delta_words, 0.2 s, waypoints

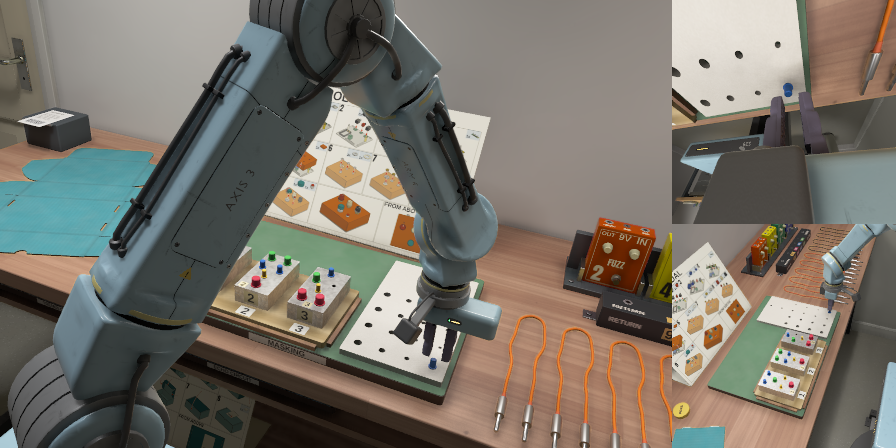R 168 517 615, 0 100 0, 92 0 -40, 15. Base. Camera 1441, 3 47 88, 100 -6 0

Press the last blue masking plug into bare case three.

R right 1 down 18 near 1 tipaway 0 close 15 B500500500
